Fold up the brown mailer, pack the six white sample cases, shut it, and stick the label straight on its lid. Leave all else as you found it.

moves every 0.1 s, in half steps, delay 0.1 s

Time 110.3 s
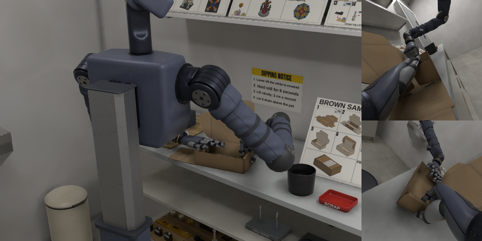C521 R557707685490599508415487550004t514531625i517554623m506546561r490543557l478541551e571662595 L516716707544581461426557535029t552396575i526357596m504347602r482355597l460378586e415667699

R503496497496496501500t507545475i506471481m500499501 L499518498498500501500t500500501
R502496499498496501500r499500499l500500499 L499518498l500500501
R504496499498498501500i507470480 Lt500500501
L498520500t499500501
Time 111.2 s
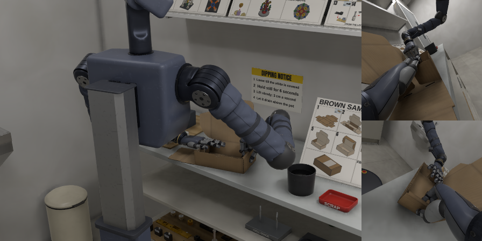C521 R557706684491599505413490548000t514534624i517552622m506546562r489543556l478541551e572661597 L516716707545581462427558535028t551395574i526357596m504347602r482355597l461377585e415667699

Ll499500500
Lt500501502
hold
R504500499t507541478i506472482
R504508499t506537481i505475485 Ll500501501
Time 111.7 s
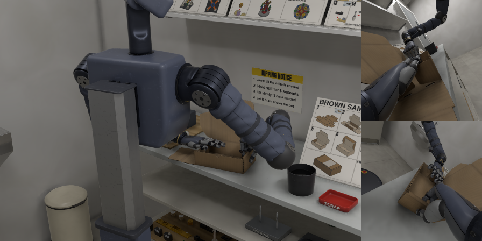C521 R557706684491599505413490548000t514534624i517552622m506546562r489543556l478541551e572661597 L516716707545581462426558535028t551395574i526357596m504347602r482355597l460377585e415667699

R504516501t506535483i505478487
R502520500t505533485i504480489
R502528500t505531486
R502534500t505531487i504482490
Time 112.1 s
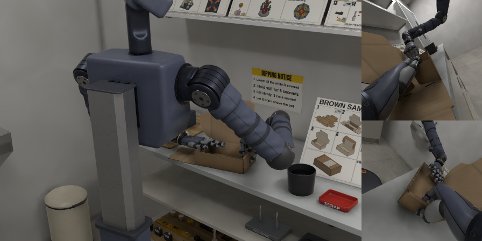C521 R557707684491599506413489548001t514533625i517552622m506546561r489543556l478541551e571662597 L516716707545581462426558535028t550395574i526357596m504347602r482355597l460377585e416667699

R502538500t504531487i503483492 Ll500502501
R502544500t504531487i503484492
R502546499t504530487 L500518502l500501502
R502548499 Ll500501501
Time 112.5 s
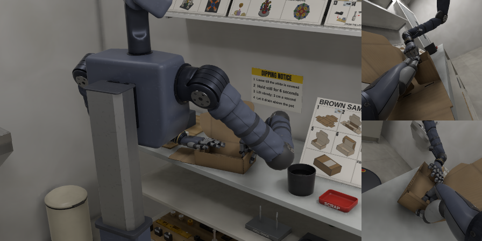C521 R557707684492599506413490548001t515533625i518551622m507546561r489543556l478541551e571662597 L516717706545581461426558535028t550394574i526357596m504347602r482355597l460378585e416667699

Rt504530488 Ll500502502
Ri502485493 Ll500501501
Ll500502502
Ri502486493
Ll500502502
R505546497t503523492i502489495m500499502 L504520501l500501502
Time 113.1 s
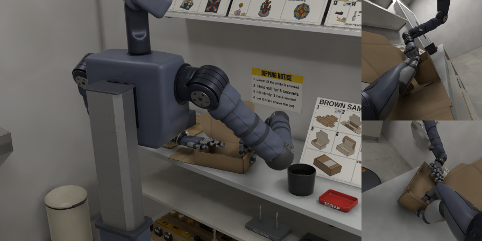C521 R557707685492599507413490548001t515532625i518551622m507546560r489543556l478541551e571662597 L516716706545581461426558535028t549395574i526357596m504347602r482355597l460379586e416667699

R505540497t501508498i501496499m500500501
R505532497496500507500t500499500i500501500
R503524497t500498500i499502500 Lt501501501l500499500
R505514495t500498499i499504500m500500501
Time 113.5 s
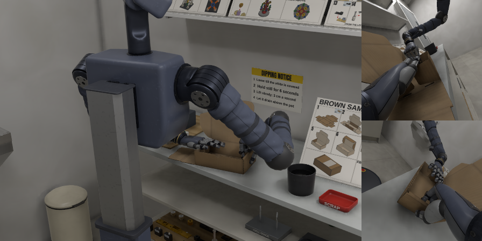C521 R557707685491599506413489548004t515530625i518551622m507546560r489543556l478541551e571662597 L516716707545580462426558535028t550395574i526357596m504347602r482355597l460378587e416667699

R505506495499502506500t500498499i499505500
R505498495t501497500i499508502m500497505r500500503l500499504 Lt501500500l499500500
R503492497501500504500t501498500i499509502m500498508r500499504l500499503
R502484500501500504500i498508502m500498509r501498507l501498506
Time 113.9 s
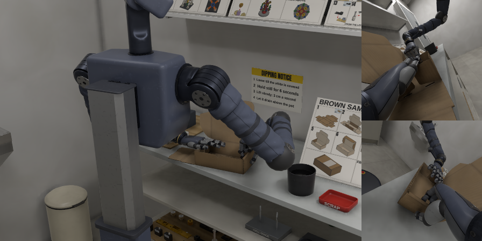C521 R557707684489599506413488548009t515527624i517557623m507546562r489543557l478541552e571662596 L516716707545581462426558535028t551395574i526357596m504347602r482355597l460376584e415667699

R501466502498502500500t500501500m500499510r500499504l501500503 Lt500501501l500502502
R499452506495500495500i499503501m500501504r500501503l500500503
R487454511496500493500m500500502r500500502l500500502 Ll499501501
R473466520494500490500m500500501r500500502 Lt500501502l499502502
